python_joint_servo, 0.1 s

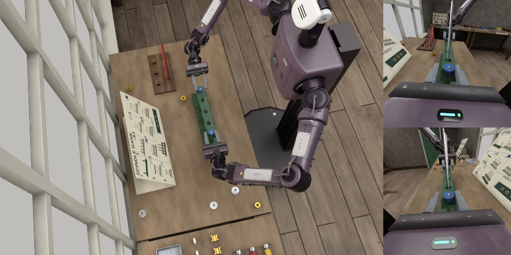R joints 73 61 -119 92 8 54 -126, 447 -126 128, 0 98 -21, 100 0 1, 38. L joints 69 60 -112 90 2 55 -128, 455 127 127, -1 -98 -21, -100 1 0, 38. Torso joints 771. Base. Camera 646 771 1744, -6 -39 -92, -98 21 -2
right.servo_j([1.266, 1.063, -2.069, 1.604, 0.133, 0.936, -2.199])
right.gripper.move(0.038)
left.servo_j([1.204, 1.055, -1.961, 1.568, 0.043, 0.959, -2.235])
left.gripper.move(0.038)
torso.move(0.771)
base.move(0.000, 0.000, 0.000)

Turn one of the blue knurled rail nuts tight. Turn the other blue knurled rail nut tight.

right.servo_j([1.256, 1.029, -2.046, 1.561, 0.135, 0.948, -2.176])
left.servo_j([1.204, 1.078, -1.972, 1.612, 0.041, 0.934, -2.253])
